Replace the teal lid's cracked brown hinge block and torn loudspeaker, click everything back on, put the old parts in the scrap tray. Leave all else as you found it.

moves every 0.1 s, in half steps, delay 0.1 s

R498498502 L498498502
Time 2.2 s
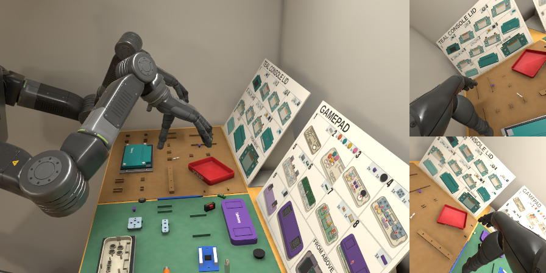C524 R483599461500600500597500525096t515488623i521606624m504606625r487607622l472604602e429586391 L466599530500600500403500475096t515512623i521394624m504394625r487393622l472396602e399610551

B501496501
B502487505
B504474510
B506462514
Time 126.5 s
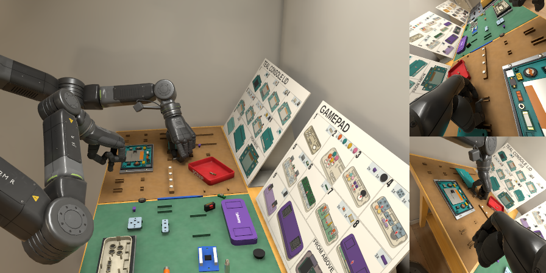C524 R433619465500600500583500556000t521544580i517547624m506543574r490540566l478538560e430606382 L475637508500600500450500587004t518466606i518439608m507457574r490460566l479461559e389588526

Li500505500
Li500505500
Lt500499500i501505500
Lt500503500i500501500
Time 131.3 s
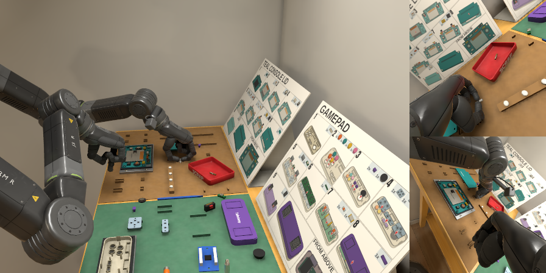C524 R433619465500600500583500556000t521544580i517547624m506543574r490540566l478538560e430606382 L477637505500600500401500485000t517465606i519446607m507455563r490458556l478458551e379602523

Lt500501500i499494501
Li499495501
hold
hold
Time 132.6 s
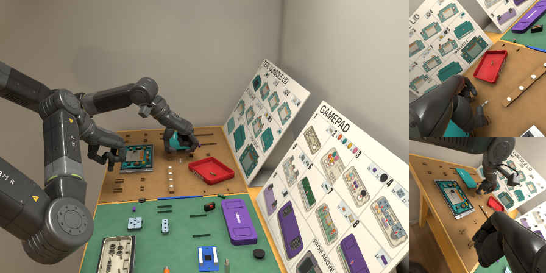C524 R433619465500600500583500556000t521544580i517547624m506543574r490540566l478538560e430606382 L478629505499600501400499508014t517473606i517432608m506457573r490459564l478460558e380598527

L499486497498542499500r500500502
L499486497500542500500r500501501l501500501
L498486499500540500500r500501501
L498486499500540500500
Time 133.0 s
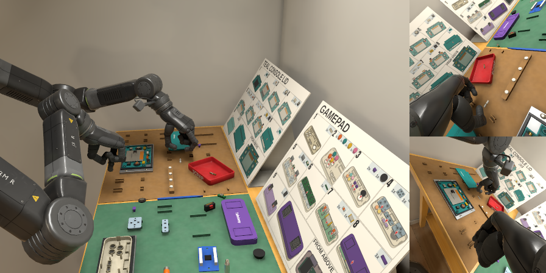C524 R433619465500600500583500556000t521544580i517547624m506543574r490540566l478538560e430606382 L478627505500600501407500536013t517473606i517433608m506457574r490459566l479461559e381594529

L499486497498540499500
L501486496500542500500
L501492496500542500500
L502494494500542500500
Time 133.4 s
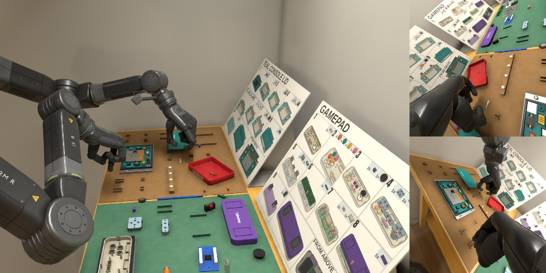C524 R433619465500600500583500556000t521544580i517547624m506543574r490540566l478538560e430606382 L478625505500600501420500560013t517473606i517433608m506457574r490460566l479461560e384591530

L500500493500540500500
L499504494500540500500
L499508497500540500500
L499510497500542500500
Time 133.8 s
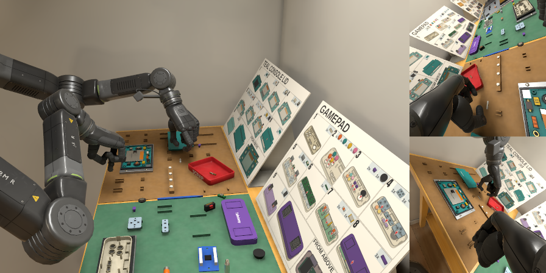C524 R433619465500600500583500556000t521544580i517547624m506543574r490540566l478538560e430606382 L478625504500600500439500580013t517473606i517433608m506457574r490460566l479461560e389587528

L499508497500542500500
L498510499500540500500
L498508499500538500500
L498506499502536501500
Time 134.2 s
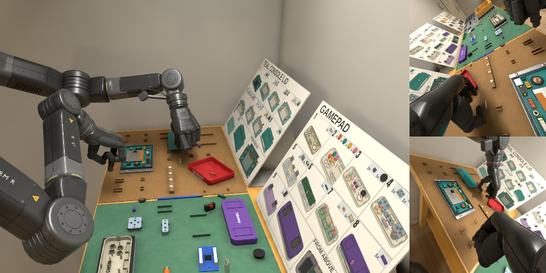C524 R433619465500600500583500556000t521544580i517547624m506543574r490540566l478538560e430606382 L478628504500600500464500593013t517473606i517433608m506457574r490460566l479461560e396582524

L499504497500530500500
L498504499500524500500
L497506501500516500500
L498506499
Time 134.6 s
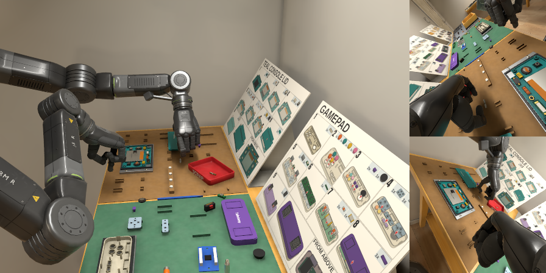C524 R433619465500600500583500556000t521544580i517547624m506543574r490540566l478538560e430606382 L478629504500600500482500598013t517473606i517433608m506457574r490460566l479461560e402576518

hold
hold
hold
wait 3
L496506499500504500500
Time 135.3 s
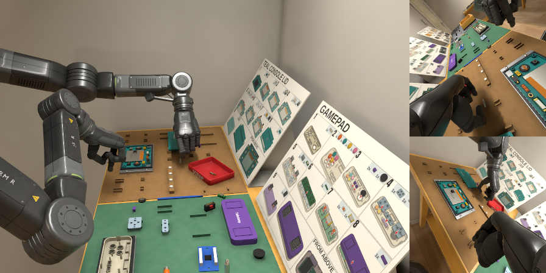C524 R433619465500600500583500556000t521544580i517547624m506543574r490540566l478538560e430606382 L478630503500600500484500599013t517473606i517433608m506457574r490460566l479461560e403575516

L493514500500506500500
L494518498500506500500
L496518499501506498500
L497516498
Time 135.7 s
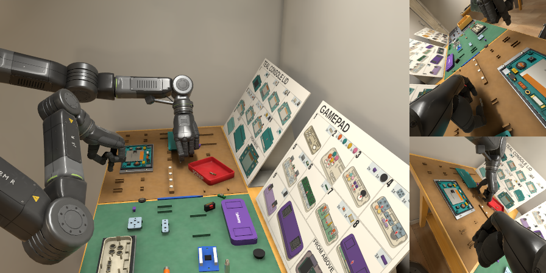C524 R433619465500600500583500556000t521544580i517547624m506543574r490540566l478538560e430606382 L478633504500600500487500599013t517473606i517433608m506457574r490460566l479461560e404574515

L497512501
L498508499
L498504499
hold
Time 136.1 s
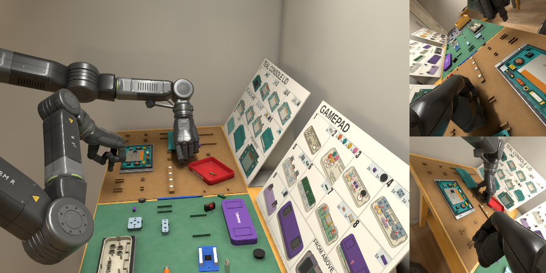C524 R433619465500600500583500556000t521544580i517547624m506543574r490540566l478538560e430606382 L478636504500600500489500599013t517473606i517433608m506457574r490460566l479461560e405574513

hold
Lt500495500i501505500
hold
Li501505500
Li500505500
